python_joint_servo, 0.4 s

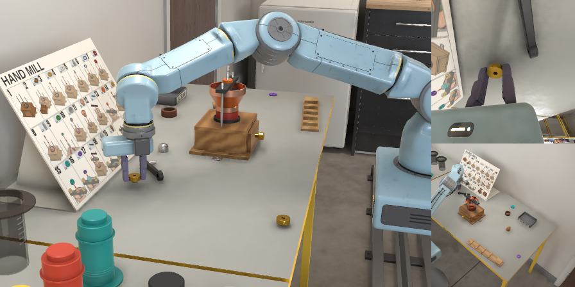R joints -11 68 39 52 -62 84 -102, 681 296 789, 0 -1 -100, -86 -51 1, 25. Torso joints 427. Base. Camera 230 1432 1312, 23 -91 -35, -97 -25 2
arm.servo_j([-0.198, 1.186, 0.676, 0.910, -1.089, 1.459, -1.776])
arm.gripper.move(0.025)
torso.move(0.427)
base.move(0.000, 0.000, 0.000)

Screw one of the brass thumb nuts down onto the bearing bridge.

arm.servo_j([-0.107, 1.031, 0.712, 1.059, -1.060, 1.489, -1.931])
arm.gripper.move(0.000)
